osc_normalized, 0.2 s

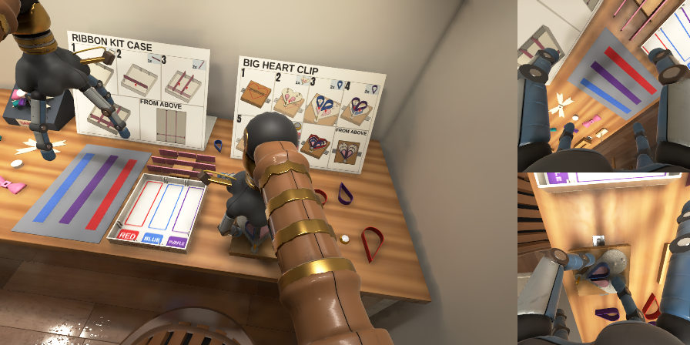R 371 -117 45, 5 6 -100, 71 -70 0, 51, tips 0 -35 179, 146 0 158, 0 35 179, -142 0 161. L 479 341 159, 0 0 -100, 0 -100 0, 195, tips 0 110 179, 110 0 179, 0 -110 179, -110 0 179. Camera 67 -150 569, 67 7 -74, 19 -98 8

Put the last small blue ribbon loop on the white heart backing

[-0.003, 0.002, 0.130, 0.000, 0.000, 0.000, 0.48, 0.000, 0.000, 0.000, 0.000, 0.000, 0.000, 0.000, 0.000, 0.000, -0.006, 0.000, -0.010, 0.000, 0.000, 0.000, 0.000, 0.000, 0.000, -1.00, 0.000, 0.000, 0.000, 0.000, 0.000, 0.000, 0.000, 0.000, 0.000, 0.000, 0.000, 0.000]
